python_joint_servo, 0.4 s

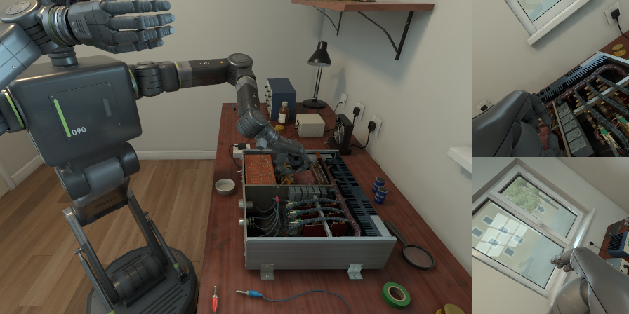R joints 99 23 -54 126 -146 77 -21, 387 75 664, 30 95 9, 95 -30 -2, 96, tips 15 -12 123, 21 106 124, 4 106 125, -13 107 122, -28 104 102. L joints 93 70 -109 111 32 -74 103, 497 428 190, 21 11 -97, -69 -68 -23, 7, tips 18 -31 106, 18 -62 108, 6 -44 64, -10 -42 58, -22 -41 52. Torso joints 342. Camera 842 -183 684, -60 59 -54, 71 71 -1
right.servo_j([1.721, 0.396, -0.950, 2.201, -2.555, 1.345, -0.366])
right.gripper.move(0.096)
right.move_thumb(0.015, -0.012, 0.123)
right.move_index(0.021, 0.106, 0.124)
right.move_middle(0.004, 0.106, 0.125)
right.move_ring(-0.013, 0.107, 0.122)
right.move_little(-0.028, 0.104, 0.102)
left.servo_j([1.627, 1.218, -1.911, 1.943, 0.554, -1.295, 1.805])
left.gripper.move(0.007)
left.move_thumb(0.018, -0.031, 0.106)
left.move_index(0.018, -0.062, 0.108)
left.move_middle(0.006, -0.044, 0.064)
left.move_ring(-0.010, -0.042, 0.058)
left.move_little(-0.022, -0.041, 0.052)
torso.move(0.342)

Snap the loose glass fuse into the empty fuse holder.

right.servo_j([1.728, 0.396, -0.946, 2.196, -2.548, 1.346, -0.369])
left.servo_j([1.623, 1.217, -1.972, 1.704, 0.488, -1.058, 1.774])
left.gripper.move(0.000)
left.move_thumb(0.018, -0.033, 0.105)
left.move_index(0.019, -0.058, 0.106)
left.move_middle(0.006, -0.045, 0.064)
left.move_ring(-0.010, -0.042, 0.057)
left.move_little(-0.021, -0.040, 0.053)
torso.move(0.339)
